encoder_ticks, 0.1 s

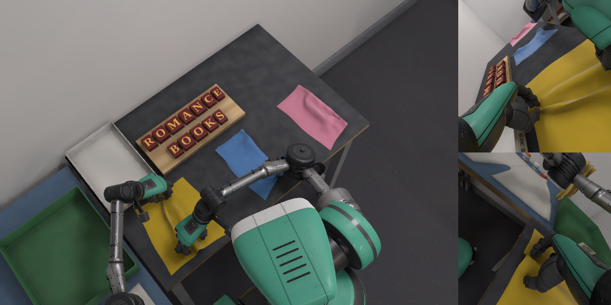R joints 92 18 -68 111 80 -73 -2, 409 126 15, -1 1 -100, 0 100 1, 47, tips 15 13 125, 24 74 125, 6 77 125, -10 40 65, -21 39 59. L joints 104 42 -76 81 114 -76 -55, 602 114 14, 0 -1 -100, 1 100 -1, 4, tips 16 -44 119, 23 -61 124, 6 -66 123, -10 -41 57, -22 -41 52. Torso joints 89. Base. Camera -12 260 1520, 36 -25 -90, -63 -77 -4
3094,2256,1270,3313,2961,1215,2025,47,15,13,125,24,74,125,6,77,125,-10,40,65,-21,39,59,3234,2529,1178,2967,3350,1185,1424,4,16,-44,119,23,-61,124,6,-66,123,-10,-41,57,-22,-41,52,89,0,0,2048

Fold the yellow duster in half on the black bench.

3091,2254,1267,3309,2959,1217,2023,17,17,36,121,23,65,124,6,67,123,-10,40,63,-20,39,56,3232,2530,1176,2964,3346,1184,1419,0,17,-48,118,23,-52,122,6,-63,123,-11,-42,57,-21,-42,51,89,0,0,2048
